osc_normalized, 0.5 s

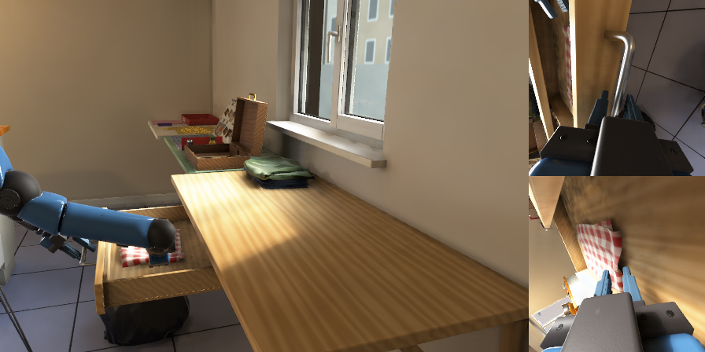R 578 -75 744, 1 80 -60, 0 -60 -80, 23. L 387 59 720, 71 -1 -71, -71 1 -71, 31. Base. Camera 486 -1208 1264, 33 91 -25, 94 -34 2

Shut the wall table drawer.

[0.001, -0.053, 0.211, -0.140, 0.004, -0.007, 0.51, 0.000, 0.000, 0.000, 0.000, 0.000, 0.000, 0.34, 0.000, 0.000, 0.000]
